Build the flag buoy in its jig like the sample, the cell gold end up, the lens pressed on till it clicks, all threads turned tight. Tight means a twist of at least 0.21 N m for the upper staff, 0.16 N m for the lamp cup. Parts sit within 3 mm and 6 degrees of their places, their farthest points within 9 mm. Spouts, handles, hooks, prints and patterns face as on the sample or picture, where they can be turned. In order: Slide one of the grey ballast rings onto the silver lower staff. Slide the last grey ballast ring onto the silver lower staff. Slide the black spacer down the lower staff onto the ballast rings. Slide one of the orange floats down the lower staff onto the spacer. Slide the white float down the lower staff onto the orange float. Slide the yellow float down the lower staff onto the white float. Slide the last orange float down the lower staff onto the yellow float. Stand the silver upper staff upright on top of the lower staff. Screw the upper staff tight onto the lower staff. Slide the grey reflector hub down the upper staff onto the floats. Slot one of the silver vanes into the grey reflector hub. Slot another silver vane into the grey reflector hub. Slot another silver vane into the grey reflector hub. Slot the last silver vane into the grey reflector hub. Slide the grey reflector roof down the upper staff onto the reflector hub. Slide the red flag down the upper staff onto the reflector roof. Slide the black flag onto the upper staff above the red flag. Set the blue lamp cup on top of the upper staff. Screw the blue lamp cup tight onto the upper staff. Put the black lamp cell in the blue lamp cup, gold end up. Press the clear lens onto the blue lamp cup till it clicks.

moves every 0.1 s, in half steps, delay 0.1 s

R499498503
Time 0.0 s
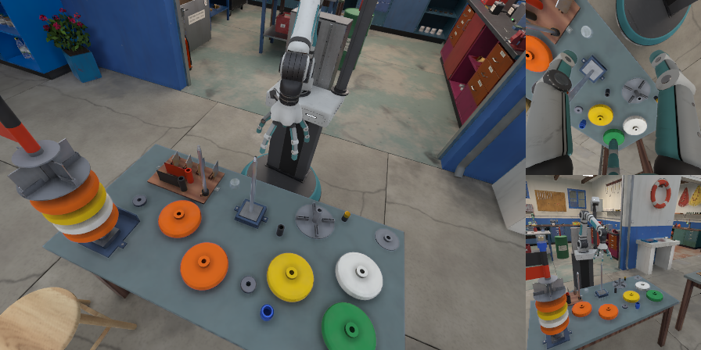C548 R527632414500600500587500451158t500410647i585472647m553573647r447573647l415472647e547532507

R493500508t500504500i496501500m498497500r502497500l504501500
R483502515500502500500t500507500i493502500m496494500r504494500l507502500
R462506529500504500500t500510500i491503500m494492500r506492500l509503500
R441514546500504500500t500510500i491503500m494492500r506492500l509503500
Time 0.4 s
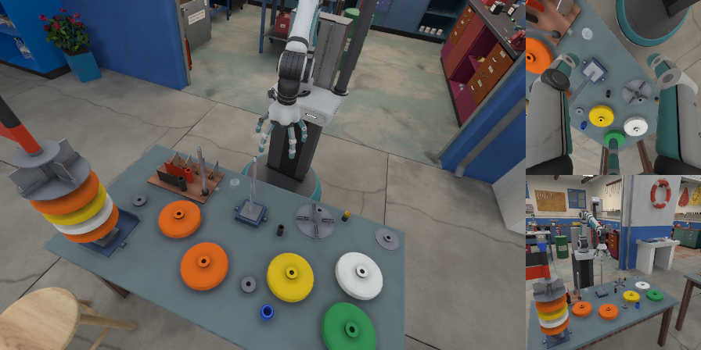C548 R524632416500600500587500451152t500416647i580474647m549568647r451568647l420474647e547532508

R425524553500506500500t500508500i491503500m494492500r506492500l509503500
R415534549500508500500t500506500i490503500m494492500r506492500l510503500
R411540545500508500500t500505500i490504500m494491500r506491500l510504500
R410542543498508501500t500506500i490504500m494491500r506491500l510504500
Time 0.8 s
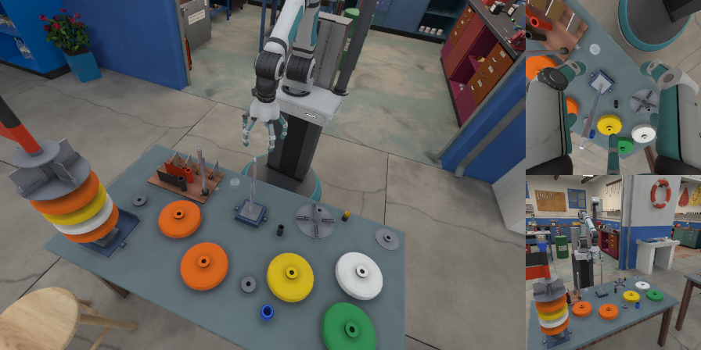C548 R508638426501600500584500446128t500427647i568478647m542558647r458558647l432478647e544531510

R410544543499508503500t500507500i490503500m494491500r506491500l510503500
R411544542501506502500t500507500i489503500m493491500r507491500l511503500
R411544542501506502500t500508500i489503500m493491500r507491500l511503500
R410544541500508500500t500508500i489504500m493491500r507491500l511504500
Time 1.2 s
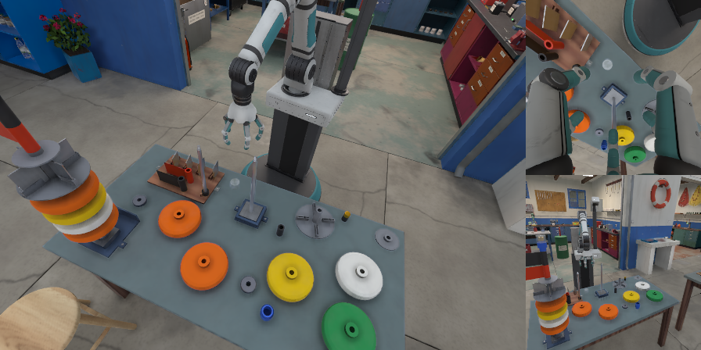C548 R489648435501600500582500442104t500435647i555482647m534547647r466547647l445482647e539532507

R410544541500508500500t500509500i489504500m493491500r507491500l511504500
R411546542501508502500t500508500i495502500m497496500r503496500l505502500
R412546544499506503500t500509500i495502500m497496500r503496500l505502500
R412546544499506503500t500510500i496501500m498497500r502497500l504501500
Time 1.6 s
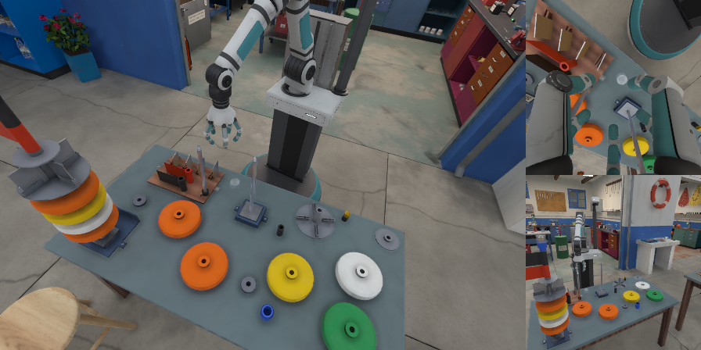C548 R468659444501600500578499437082t500447647i544486647m527538647r473538647l456486647e526537502

R411544542499508503500t500501499i498501499m499498499r501498499l502501499
R411546542501508502500t500505499i491503498m494492498r506492498l509503498
R413546541501508502500t500503500i499500500m499499500r501499500l501500500
R413546541500508500500t500505500
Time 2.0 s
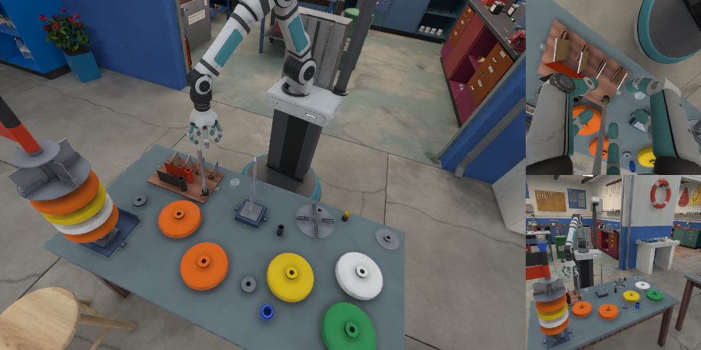C548 R451668452501600500575500434070t500453646i539488646m524533646r476533646l461488646e516541500

R415544540500506500500i497501499m498498499r502498499l503501499
R418544538499506503500t500502500i501500500m501501500r499501500l499500500
R430538531499506503500
R445528525
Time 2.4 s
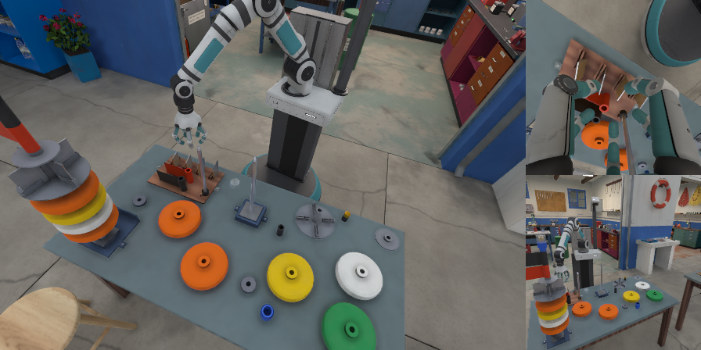C548 R433678460501600500571499430067t500457647i539488646m524533646r476533646l461488646e502549499

R463518517501504502500
R478510510
R490504506
hold
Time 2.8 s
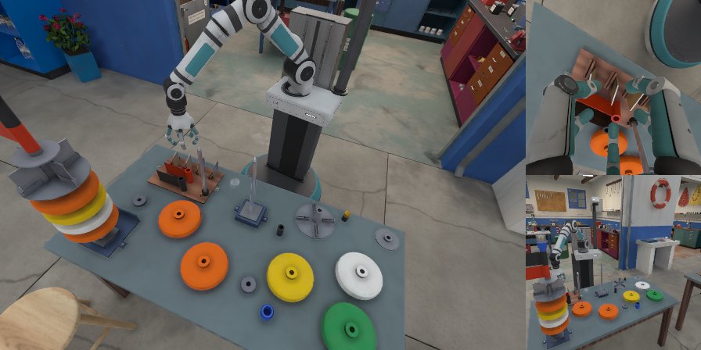C548 R425682463500600500570500428069t500457647i540487646m525534646r475534646l460487646e496555499

R501500502
hold
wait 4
R501496502
hold
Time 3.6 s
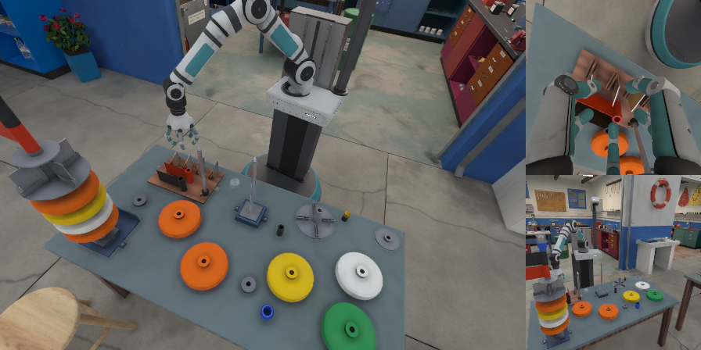C548 R425682463500600500570500428069t500457647i540487646m525534646r475534646l460487646e495555499

R503496501
hold
hold
R501498502
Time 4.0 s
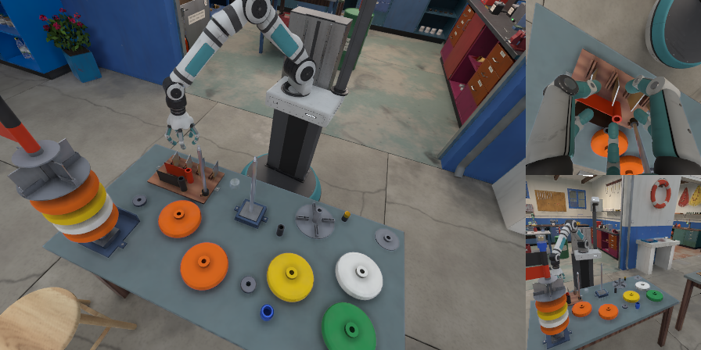C548 R425682463500600500570500428069t500457647i540487646m525534646r475534646l460487646e496555499

B503499501
B511496505
B523492511
B534489516
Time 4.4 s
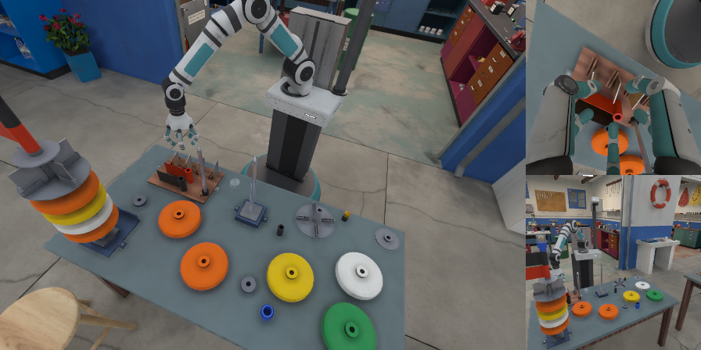C548 R424681460500600500571500429069t500457647i540487646m525534646r475534646l460487646e495555497

B542487519
B546485521
B548484522
B547485522
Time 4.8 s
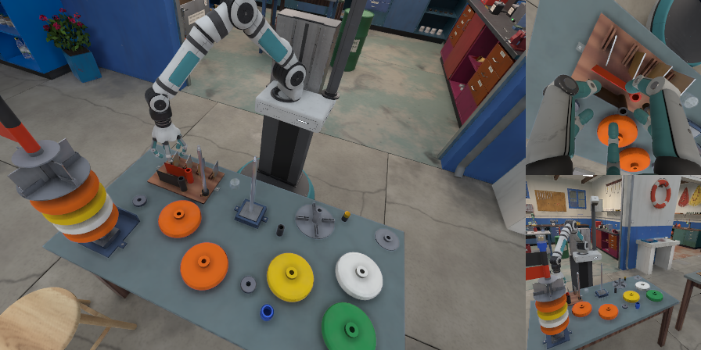C548 R415682439500600500575500433069t500457647i540487646m525534646r475534646l460487646e484555482

B543487521
B536489518
B528491513
B517494508
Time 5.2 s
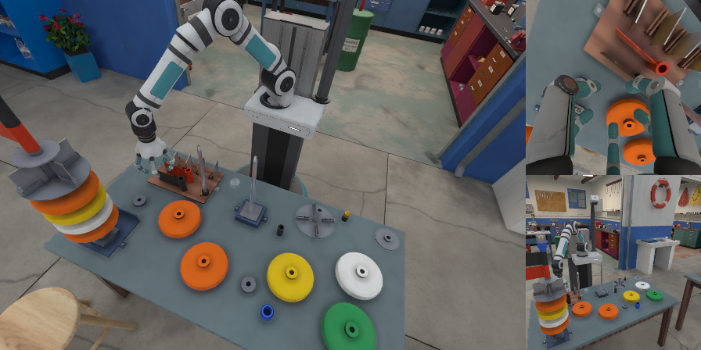C548 R408682418500600500578500438069t500457647i540487646m525534646r475534646l460487646e474555464

hold
hold
R496506500 B500500500
R484522492500502500500
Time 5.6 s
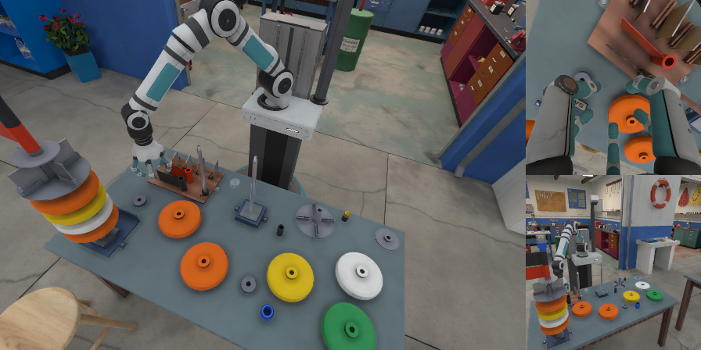C548 R407682416500600500579500438069t500457647i540487646m525534646r475534646l460487646e472554460

R468544485500504500500
R456558482500506500500
R447568481500506500500
R443574478498508501500
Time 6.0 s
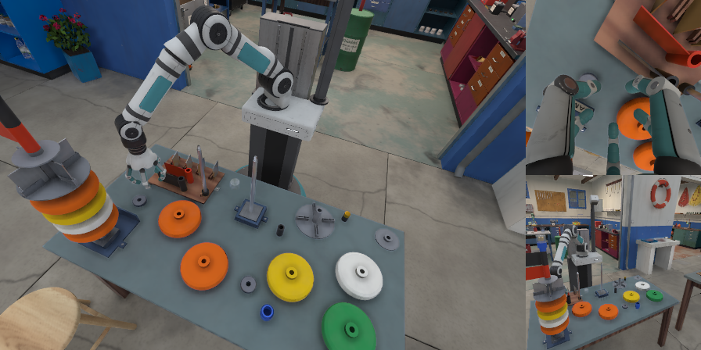C548 R399692412501600501577500436069t500457647i540487646m525534646r475534646l460487646e465563456

R446572479499508503500
R451566481499506503500
R460552486498504501500
R470538491498504501500
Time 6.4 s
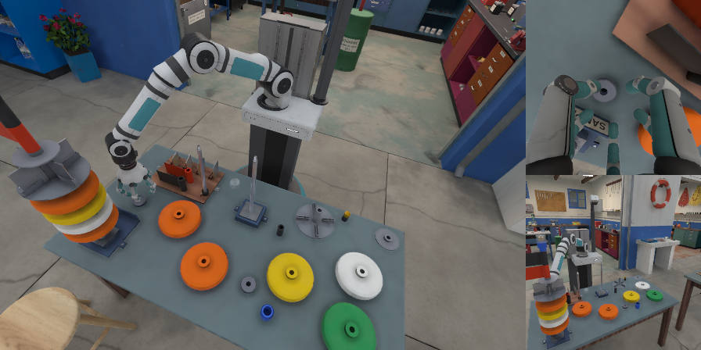C548 R386708407501600500574500432069t500457647i540487646m525534646r475534646l460487646e454583451

R482522494
R491512495
hold
R500500500
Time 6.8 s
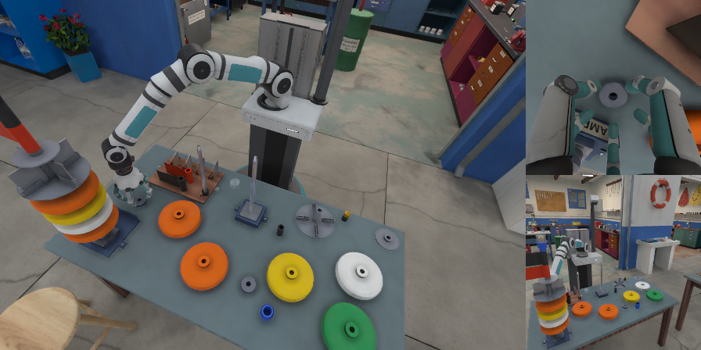C548 R384712406500600500573500431069t500457647i540487646m525534646r475534646l460487646e452588450

hold
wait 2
R501510502500502500500
R501524502
R503534501
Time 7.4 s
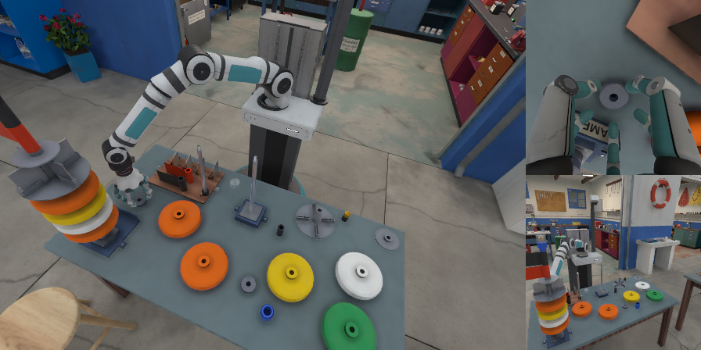C548 R383714406500600500572500431069t500457647i540487646m525534646r475534646l460487646e452589450

R503534501
R503526501
R501514502
hold
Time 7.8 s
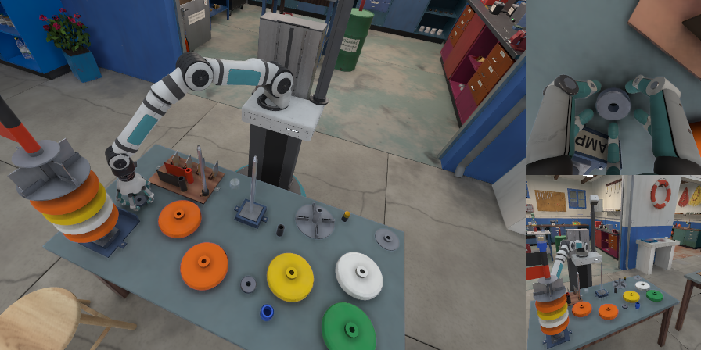C548 R383721406500600500572500431069t500457647i540487646m525534646r475534646l460487646e451594449

hold
Rt500502500i499500500m499499500r501499500l501500500
Rt500505500i495501500m497496500r503496500l505501500
Rt500508500i492502500m495493500r505493500l508502500
R503500501t500505500i496501500m496495500r504495500l506502500
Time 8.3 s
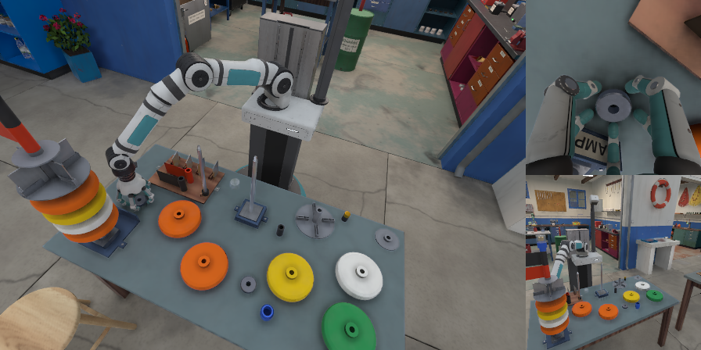C548 R383721406500600500572500431063t500461647i538488646m523532646r477532646l462488646e451595449

Rt500505500i496502500m497496500r503496500l504502500
Rt500502500i498501500m499499500r501499500
R500496500t500503499i495502499m497496499r503496499l505501499
Rt500506498i491503497m494492497r505493497l509503497
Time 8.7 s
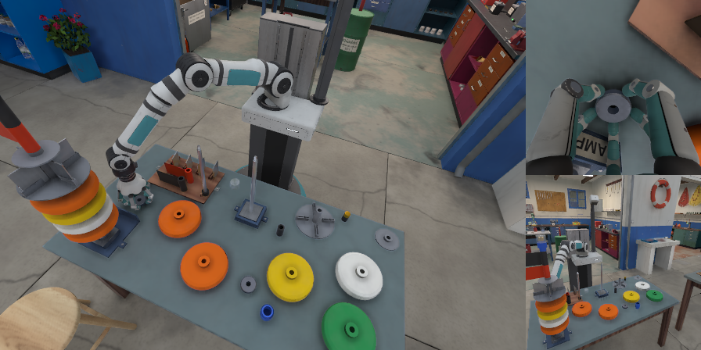C548 R384721406500600500572500431054t500465647i533489646m521528647r480528647l467489647e451595449

Rt500508496i489503495m493490495r507490495l512504495
Rt500508497i490503496r506491496
Rr506492496
Rt500507498l510503496
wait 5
R503494501
hold
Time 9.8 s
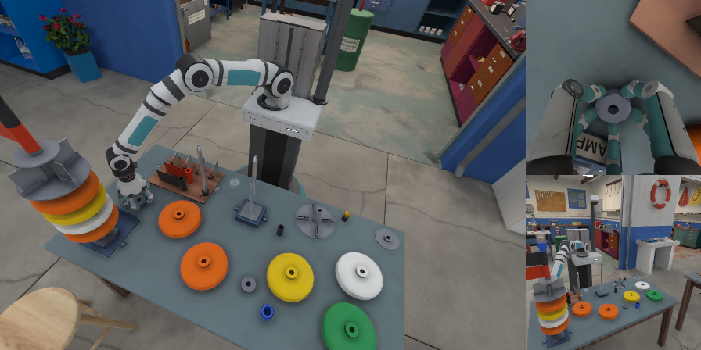C548 R383721406500600500572500431050t500467646i531490646m520527646r481526646l468490646e451595449

hold
hold
R499484503
R493476509501502502500
R477474527501510502500
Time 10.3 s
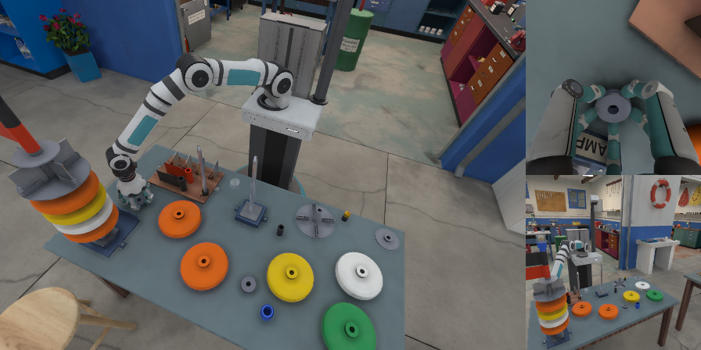C548 R383721406500600500572500431050t500467646i531490646m520527646r481526646l468490646e451594449

R462480544500516500500
R452486552499516498500
R456494551500516500500
R465500541500514500500
